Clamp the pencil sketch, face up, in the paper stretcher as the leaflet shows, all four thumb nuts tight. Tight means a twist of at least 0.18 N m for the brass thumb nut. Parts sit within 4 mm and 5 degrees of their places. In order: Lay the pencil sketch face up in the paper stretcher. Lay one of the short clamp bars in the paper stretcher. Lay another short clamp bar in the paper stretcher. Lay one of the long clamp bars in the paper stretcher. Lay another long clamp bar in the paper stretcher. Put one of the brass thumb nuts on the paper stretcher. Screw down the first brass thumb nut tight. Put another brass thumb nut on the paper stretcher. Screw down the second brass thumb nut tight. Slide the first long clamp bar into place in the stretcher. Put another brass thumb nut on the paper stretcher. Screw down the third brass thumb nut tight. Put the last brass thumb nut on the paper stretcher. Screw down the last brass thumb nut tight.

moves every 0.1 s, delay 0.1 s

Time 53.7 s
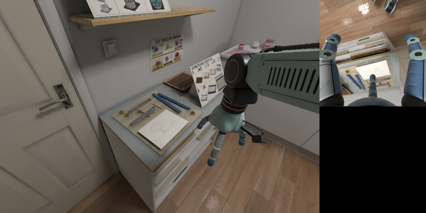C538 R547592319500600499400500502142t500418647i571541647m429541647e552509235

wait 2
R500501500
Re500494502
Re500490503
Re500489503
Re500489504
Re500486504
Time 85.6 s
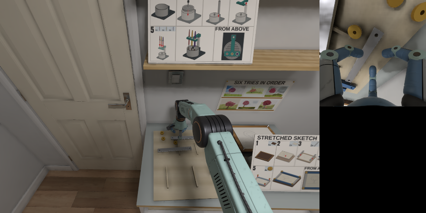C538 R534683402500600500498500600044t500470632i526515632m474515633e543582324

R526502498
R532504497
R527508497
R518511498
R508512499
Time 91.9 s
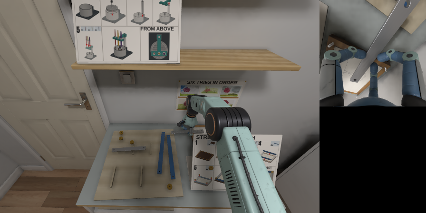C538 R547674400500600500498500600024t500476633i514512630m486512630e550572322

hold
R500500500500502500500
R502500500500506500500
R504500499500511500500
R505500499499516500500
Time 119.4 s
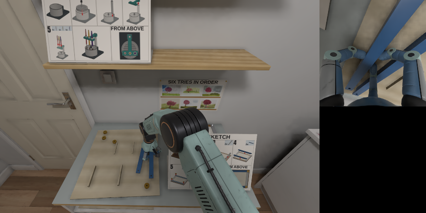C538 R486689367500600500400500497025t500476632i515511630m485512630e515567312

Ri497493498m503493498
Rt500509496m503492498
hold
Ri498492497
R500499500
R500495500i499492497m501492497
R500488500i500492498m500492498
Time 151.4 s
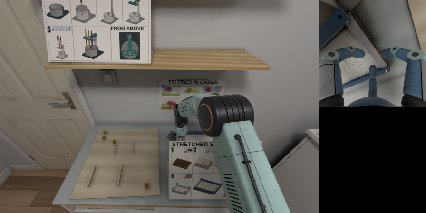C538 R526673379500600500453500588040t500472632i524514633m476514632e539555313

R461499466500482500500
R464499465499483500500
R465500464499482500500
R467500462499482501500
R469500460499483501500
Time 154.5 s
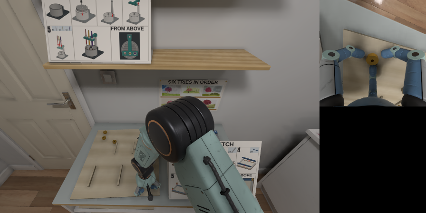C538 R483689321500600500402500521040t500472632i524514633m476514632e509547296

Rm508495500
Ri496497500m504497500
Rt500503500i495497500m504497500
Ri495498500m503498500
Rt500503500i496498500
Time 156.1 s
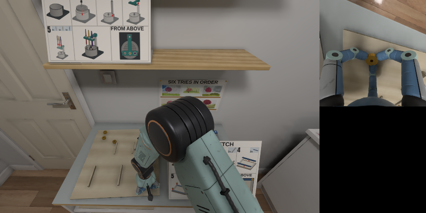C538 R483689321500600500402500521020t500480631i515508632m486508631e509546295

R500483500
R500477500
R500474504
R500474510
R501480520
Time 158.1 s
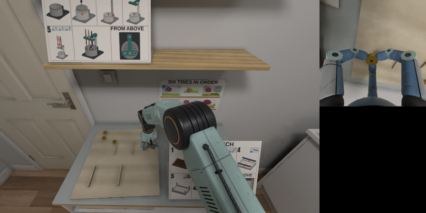C538 R485673371500600500402500521020t500480631i515508632m485508632e517559309

hold
B500495500
B501487500
B501479500
R502499501500500500500 B501474500
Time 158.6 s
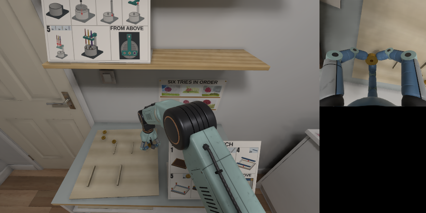C538 R485673371500600500402500521020t500480632i515508632m485508632e518559309

R501500500 B502473500
Rt500505497m506495496 B502477500
B501483500
B500492500
hold
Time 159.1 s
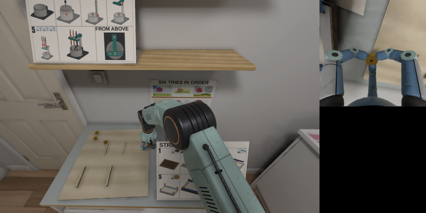C538 R484673371500600500402500521020t500479632i515508632m485508632e517559309

hold
hold
hold
Rt500506496
hold
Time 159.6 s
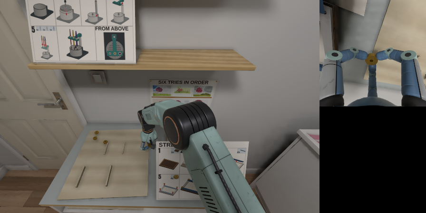C538 R485673371500600500402500521020t500479632i515508632m485508632e517559309

hold
R504500501500498500500
R510500503500496500500t500507496i493495495m507495495
R519499507500494500500
R527499510500490500500m508494495
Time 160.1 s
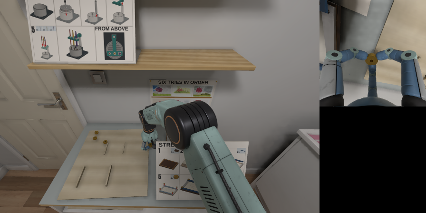C538 R487673372500600500402500518020t500479631i515508632m485508632e518559309

R535500513500486500500
R542500515500484499500
R545500516500484499500
R544500516500484500500
R544500515500483500500
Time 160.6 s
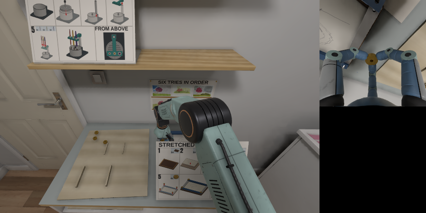C538 R506673379500600500400500493020t500479631i515508632m485507632e528558312

R544500516500483499500
R544500516500483499500
R544500516500483499500
R544499516501483500500
R544500515500483500500
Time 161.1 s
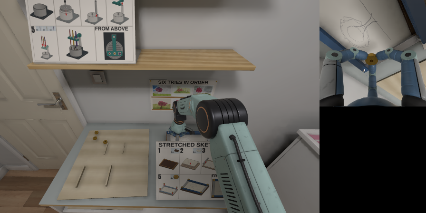C538 R530673387500600500408500462020t500479631i515508632m485507632e541561316

R545500515500483499500
R545500516501483499500
R543500516500483500500
R544500516500483500500
R544500516500483499500
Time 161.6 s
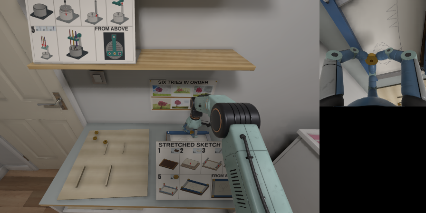C538 R557673396499600499427499432020t500479631i515508632m485507632e556570321

R544500516501484499500
R542501515501484500500
R539501513500485500500
R531503511500488499500
R521504508501492499500
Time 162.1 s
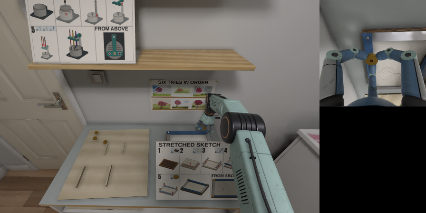C538 R577673403499600500448499414020t500479631i515508632m485507632e565581323

R511504504501496500500
R504503502500498500500
hold
hold
R500500500
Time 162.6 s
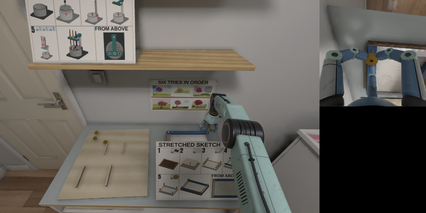C538 R584675406500600500456500410020t500479631i515508632m485507632e568588324

hold
hold
R500502500
R500505499
R500508499
R500510499
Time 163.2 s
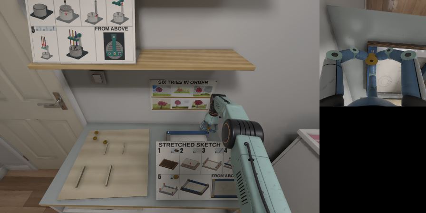C538 R584676405500600500456500410020t500479631i515508632m485507632e568588324

R500509499
R500507499
R500506500
R500505500
R500503501
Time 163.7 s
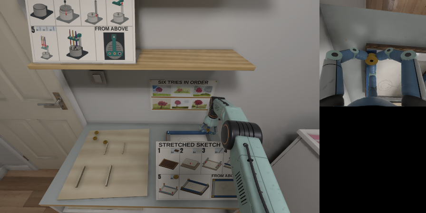C538 R584681405500600500455500410020t500479631i515508632m485507632e568591324

R500503500
hold
hold
R500502500500522500500
R499502500500543500500
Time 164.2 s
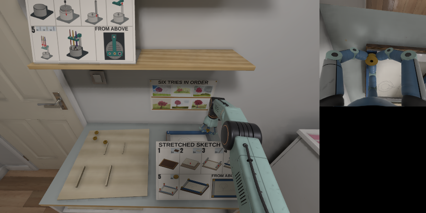C538 R584681405500600500452500412020t500479631i515508631m486508631e568591324

R499502501500551500500
R499502501500552500500i493495496m506493495
R499502501500552500500
R499502501500552501500
R500502501500552501500
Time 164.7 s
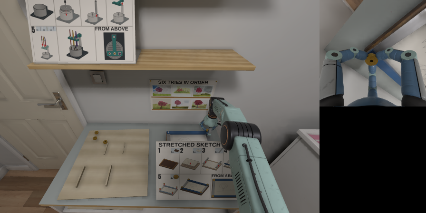C538 R583681406500600500402500478020t500479631i515507631m486507631e568591324

R500502500500552500500
R500502500500553500500
R500502501500552500500
R500502501500552501500
R500503500500551501500
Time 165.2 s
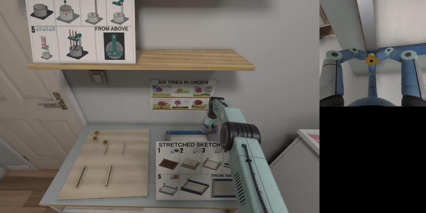C538 R583681406500600500427500569020t500479631i515507631m486507631e568593324

R501502500500552500500
R501502500500552500500
R500502500500552501500
R501502500500553501500
R501502500500553500500
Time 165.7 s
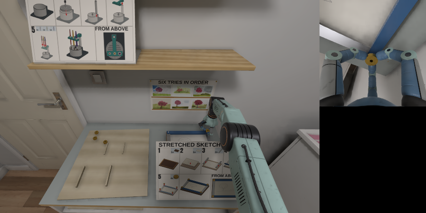C538 R584681406500600500514500599020t500479631i515507631m486507631e568593324

R501502500500552500500
R501502500500551500500
R501502500500551500500
R500502499501552500500
R500500499501548500500t500506497i495496497m505495497
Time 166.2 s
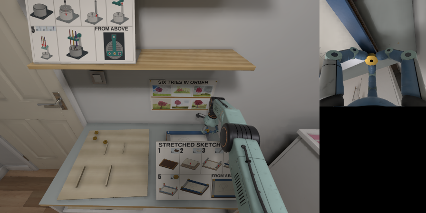C538 R584682406500600499590500544020t500479631i515508632m485507631e569594324

R500499500500530500500t500502499i498499499m502498499
R500500500500510500500t500499500i501500500m499500500
Rt500497500i503502500m497501500
Rt500496500i503502500m497501500
R499500500500500500500m498501499
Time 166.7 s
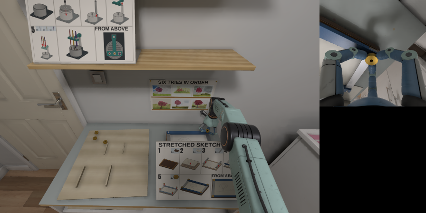C538 R584682406500600500600500499024t500477632i517508632m484508632e569593324

Rt500499500
R500500500t500501500i502502500m497502500
R501500500500496500500
R500500500500479500500t500501501m498502501
R500500500500460500500t500500501i501501500
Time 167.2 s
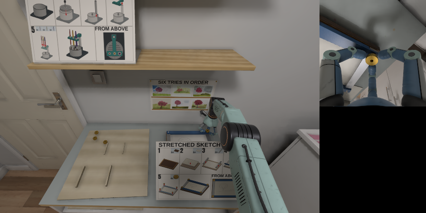C538 R584682406500600500600500501030t500476631i520511632m480510632e569593324

R500500500499450500500m499501501
R500499500499448500500
R499499500500449500500m499501500
R499499500500449500500
R499500500500449499500
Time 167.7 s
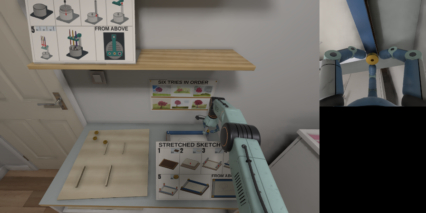C538 R584682406500600500556500583032t500476632i521512632m479512632e569593324

R500500500500449499500
R500499500500448500500
R499500499499449500500
R499500499499449500500
R500500500500449500500
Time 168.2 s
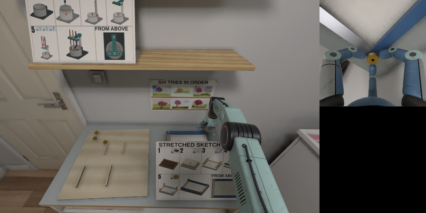C538 R584681406500600500472500596032t500476632i521512632m479512632e568593324

R500500500500449499500
R500500500500449499500
R500500500500449500500
R500500500500448500500
R500500499500448499500
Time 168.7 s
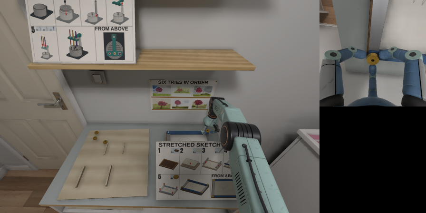C538 R584681406500600500405500532032t500476632i521512632m479512632e568592324

R500500499500449499500
R500500500500449500500
R500500500499449500500
R500500500500449499500
R500500500500452499500
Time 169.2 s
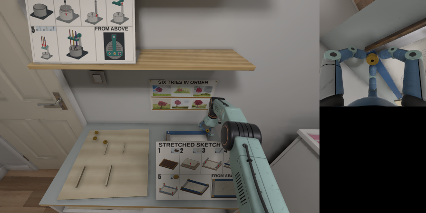C538 R584681405500600500420500440032t500476632i521512632m479512632e568592324

R500499500500470500500
R500500500500490500500
hold
R500500500500500500500t500505500i496498500m504498500
hold
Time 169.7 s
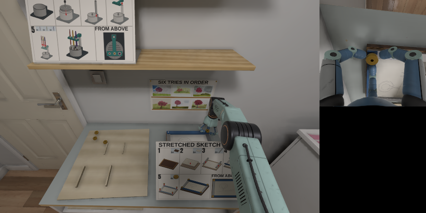C538 R584681405500600500455500411032t500476632i521512632m479512632e568591324

Rt500505500m504498500
Rt500499500i499500500m501500500
Rt500501498i498499498m502499498
Rt500504497i494497496m506497496
Ri494496496m506496496
Rt500503498i496498498m504497497
Rt500503498i496498498m505497497
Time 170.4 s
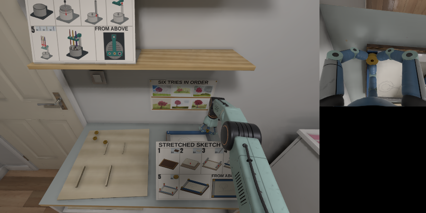C538 R584682405500600500455500411022t500480631i515509631m483509631e568592324

Rt500504498
hold
R500500500500504500500i496497497
R500500500500521500500i495497497m506497497
R500499500500540500500
R500499500500550500500t500504498i494498497m506496497
R500500500500551501500t500505497i493497496m507495496
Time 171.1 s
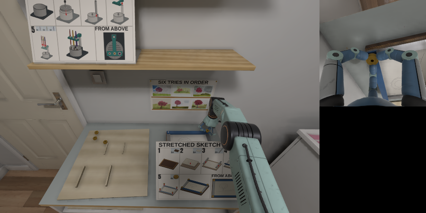C538 R584682405500600500423500436021t500481631i516508631m484510631e568592324

R500500500501551501500i492497495m507494495
R500500501500552500500
R500500501500552500500
R500500501500552500500
R501500501500551500500
